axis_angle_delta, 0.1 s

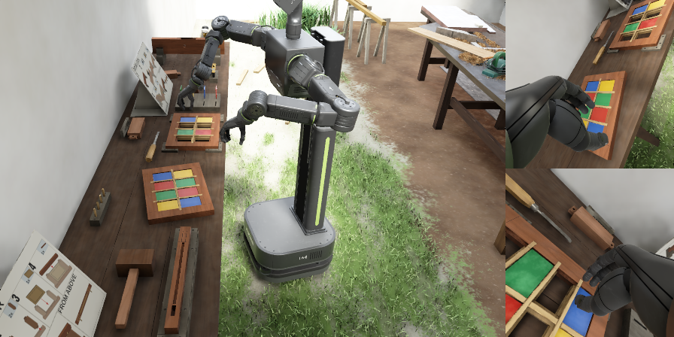R 478 -259 116, -7 2 -100, 96 -26 -7, 21, tips 13 23 104, 18 56 105, 3 57 105, -10 57 102, -23 58 92. L 397 357 268, 0 0 -100, -70 72 0, 39, tips 13 -14 105, 17 -65 106, 3 -65 105, -11 -66 102, -23 -68 92. Base. Camera 747 1710 1076, -25 -79 -55, -96 28 2

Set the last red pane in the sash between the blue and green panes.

right position: -5.0 -6.8 0.0; rotation: -0.31 -0.95 -0.07 0.6; gripper: 2.0; thumb: 0.0 -0.1 0.0; index: 0.0 0.0 0.1; middle: 0.0 -0.1 0.0; ring: 0.0 0.1 0.0; little: 0.0 0.0 -0.1
left position: 0.0 0.0 0.0; rotation: 0.92 0.35 0.19 0.1; gripper: 3.9; thumb: 0.0 0.0 0.0; middle: 0.0 0.0 0.0; ring: 0.0 0.0 0.0; little: 0.0 0.0 0.0
